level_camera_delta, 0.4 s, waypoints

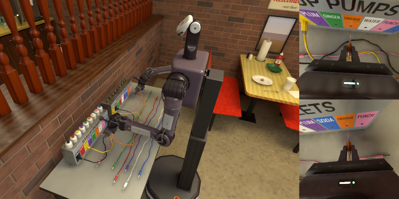R -86 1037 1492, -40 91 13, 32 0 95, 13. L -268 1036 939, -40 91 13, 31 0 95, 13. Base. Camera 1878, 3 60 80, 100 -5 0

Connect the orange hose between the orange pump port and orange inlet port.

R476499507500499501487 L478498507500500500487 B500500500
